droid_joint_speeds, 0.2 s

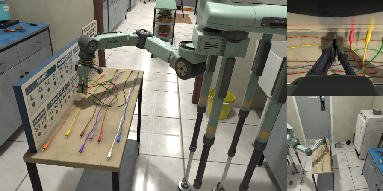R joints 51 96 -83 107 90 -90 57, 746 24 854, 17 0 -99, -1 -100 -1, 10. Torso joints 596. Base. Camera 364 1019 1410, 6 -87 -49, -99 -10 4

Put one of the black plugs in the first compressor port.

[-0.06, 0.00, 0.00, -0.11, -0.01, -0.01, -0.05, 1.00, 0.000, 0.000, 0.000, 0.00]
